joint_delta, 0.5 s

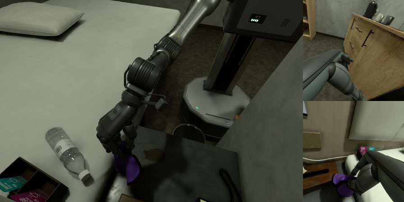R joints 47 29 65 11 -73 49, 876 -457 222, 24 20 -95, 73 -68 5, 3, tips 17 34 148, 21 55 148, 8 54 75, -12 51 66, -26 50 60. L joints -17 18 132 -22 -72 117, 471 459 117, 81 -7 -59, -1 -100 9, 114, tips 18 13 147, 25 -124 148, 5 -124 149, -15 -125 145, -33 -123 122. Torso joints 517. Camera 1041 -340 670, -66 -15 -74, -27 96 5

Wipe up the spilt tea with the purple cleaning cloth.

R369453632477540566497t502516496i502487494m500499501r499500500l500500500
